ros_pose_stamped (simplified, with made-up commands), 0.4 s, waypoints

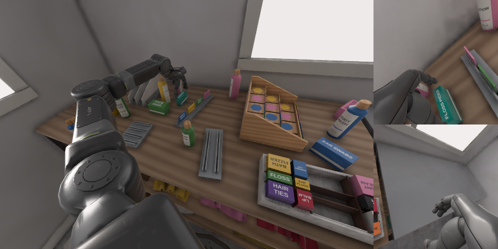R 514 -339 283, 0 1 -100, 94 -34 0, 56, tips 15 11 124, 24 82 125, 6 82 125, -10 40 66, -21 39 59. L 484 664 76, -1 0 -100, -92 -39 1, 96, tips 15 10 124, 24 -99 126, 6 -103 125, -10 -40 66, -21 -39 59. Base. Head 52 40. Camera 108 68 497, 39 60 -70, 78 -62 -10
right_pose: {position: {x: 0.5140, y: -0.3390, z: 0.2830}, orientation: {x: -0.817, y: -0.576, z: -0.001, w: 0.003}}
right_gripper: {position: 0.0560}
right_thumb: {thumb_x: 0.0145, thumb_y: 0.0109, thumb_z: 0.1241}
right_index: {index_x: 0.0236, index_y: 0.0818, index_z: 0.1251}
right_middle: {middle_x: 0.0062, middle_y: 0.0820, middle_z: 0.1253}
right_ring: {ring_x: -0.0101, ring_y: 0.0402, ring_z: 0.0657}
right_little: {little_x: -0.0212, little_y: 0.0392, little_z: 0.0595}
left_pose: {position: {x: 0.4838, y: 0.6639, z: 0.0759}, orientation: {x: 0.833, y: -0.553, z: -0.003, w: 0.003}}
left_gripper: {position: 0.0958}
left_thumb: {thumb_x: 0.0152, thumb_y: 0.0098, thumb_z: 0.1236}
left_index: {index_x: 0.0237, index_y: -0.0987, index_z: 0.1265}
left_middle: {middle_x: 0.0063, middle_y: -0.1032, middle_z: 0.1249}
left_ring: {ring_x: -0.0100, ring_y: -0.0397, ring_z: 0.0659}
left_little: {little_x: -0.0210, little_y: -0.0390, little_z: 0.0595}
base: {forward: 0.0000, left: 0.0000, turn_left: 0.000}
head: {pan: 0.905, tilt: 0.699}

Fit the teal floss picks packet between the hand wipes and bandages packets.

right_thumb: {thumb_x: 0.0146, thumb_y: 0.0109, thumb_z: 0.1241}
right_index: {index_x: 0.0236, index_y: 0.0820, index_z: 0.1251}
right_middle: {middle_x: 0.0062, middle_y: 0.0820, middle_z: 0.1252}
right_ring: {ring_x: -0.0102, ring_y: 0.0401, ring_z: 0.0658}
right_little: {little_x: -0.0215, little_y: 0.0392, little_z: 0.0588}
left_pose: {position: {x: 0.4840, y: 0.6637, z: 0.0581}, orientation: {x: 0.831, y: -0.556, z: 0.001, w: 0.003}}
left_gripper: {position: 0.0954}
left_thumb: {thumb_x: 0.0153, thumb_y: 0.0097, thumb_z: 0.1237}
left_index: {index_x: 0.0240, index_y: -0.1031, index_z: 0.1249}
left_middle: {middle_x: 0.0063, middle_y: -0.1028, middle_z: 0.1253}
left_ring: {ring_x: -0.0100, ring_y: -0.0397, ring_z: 0.0653}
left_little: {little_x: -0.0206, little_y: -0.0390, little_z: 0.0596}
base: {forward: 0.0000, left: 0.0002, turn_left: 0.000}
head: {pan: 0.903, tilt: 0.699}
